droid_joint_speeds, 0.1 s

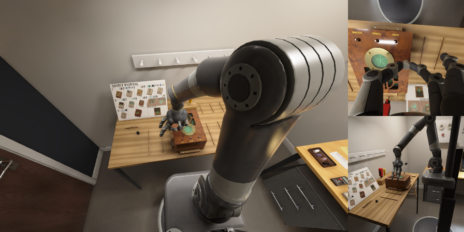R joints 3 7 18 130 -14 50 -91, 437 98 190, 1 3 -100, -6 100 3, 13, tips 0 -19 174, 30 95 176, 0 17 177, -30 94 176. Torso joints 859. Base. Head -5 50. Camera 16 149 823, 63 -6 -77, -9 -100 0

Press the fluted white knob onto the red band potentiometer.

[0.14, -0.35, -0.09, 0.39, 0.18, -0.06, -0.33, 1.00, 0.000, 0.000, 0.000, 0.000, 0.000, 0.000, 0.000, 0.000, 0.000, 0.000, 0.000, 0.000, 0.000, 0.000, 0.000, 0.00, 0.00, 0.00]
